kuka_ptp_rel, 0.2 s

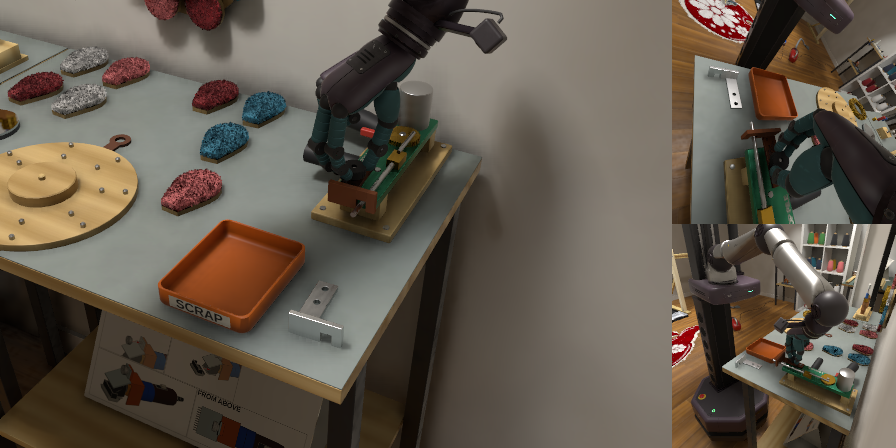R joints 1 74 -28 41 -148 -107 5, 598 -81 79, 0 0 -100, -91 42 0, 18, tips 16 30 124, 23 62 125, 6 63 126, -10 43 56, -22 42 51. Torso joints 714. Base. Camera 24 -483 519, 64 48 -60, 62 -79 4

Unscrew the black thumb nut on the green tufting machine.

PTP_REL {A1 1.08, A2 -0.04, A3 0.26, A4 0.32, A5 2.94, A6 0.41, A7 4.99}
GRIP(3.9)
SET_thumb({thumb_x -0.6, thumb_y -10.5, thumb_z 4.5})
SET_index({index_x 0.8, index_y 3.0, index_z 1.6})
SET_middle({middle_x 0.2, middle_y 5.2, middle_z 2.0})
